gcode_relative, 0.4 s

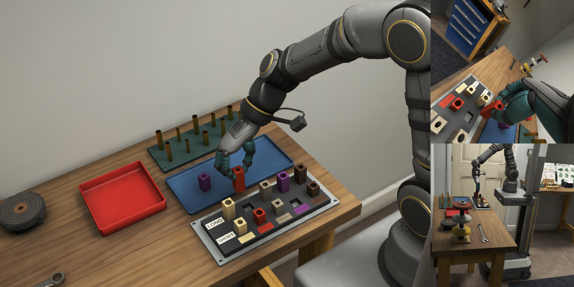R 393 157 942, 0 0 -100, 9 100 0, 14, tips 13 25 104, 20 52 105, 6 52 105. Base. Camera -251 511 1673, 67 -33 -67, -50 -86 -8

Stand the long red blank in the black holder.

G91 G1 X-6.8 Y-4.3 Z-27.1 A-0.1 B0.0 C1.9 S0.0
